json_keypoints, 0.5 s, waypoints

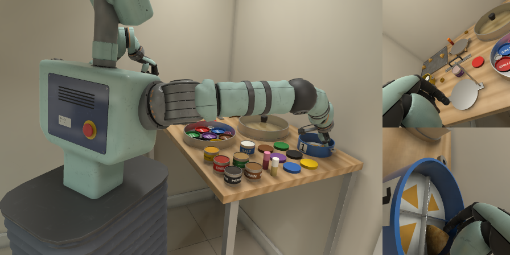R 653 -539 18, 8 -40 -91, 98 20 0, 28, tips 13 11 105, 13 67 105, 6 36 60. L 432 151 217, 0 -1 -100, -99 17 0, 28, tips 13 -12 104, 13 -67 106, 6 -37 62. Base. Camera -483 -605 503, 79 48 -38, 53 -85 3
{"right": {"points": [643.7, -490.8, 127.6, 629.8, -543.7, 18.1, 677.0, -534.1, 18.1], "thumb": [12.8, 10.9, 104.7], "index": [12.7, 67.1, 105.3], "middle": [5.6, 36.2, 60.1]}, "left": {"points": [431.8, 152.1, 337.3, 408.5, 155.3, 217.2, 455.3, 147.2, 217.4], "thumb": [12.5, -11.7, 104.4], "index": [12.8, -67.1, 105.6], "middle": [5.6, -36.5, 62.5]}, "base": [0.0, 0.0, 0.000]}

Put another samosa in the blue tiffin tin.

{"right": {"points": [606.4, -492.0, 237.4, 600.0, -546.5, 128.0, 645.5, -530.1, 127.9], "thumb": [12.9, 10.6, 104.6], "index": [12.7, 67.6, 105.3], "middle": [5.6, 36.4, 61.9]}, "left": {"points": [431.6, 152.0, 337.4, 408.2, 155.2, 217.3, 455.5, 147.0, 217.5], "thumb": [12.7, -11.7, 104.4], "index": [12.8, -67.0, 105.6], "middle": [5.6, -36.5, 62.6]}, "base": [-0.1, 0.0, 0.000]}
